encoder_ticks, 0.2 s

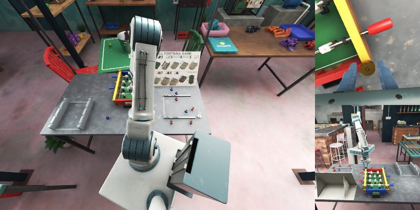R joints 76 42 21 118 -32 27 52, 295 -375 102, 0 0 -100, -99 -14 0, 37. Torso joints 592. Base. Head -67 56. Camera -50 84 812, 22 -51 -83, -92 -39 0
2909,2521,2292,3385,1681,2350,2639,37,592,0,0,2048,1282,2686

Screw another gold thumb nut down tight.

2978,2541,2373,3386,1586,2377,2371,37,592,0,0,2048,1283,2686
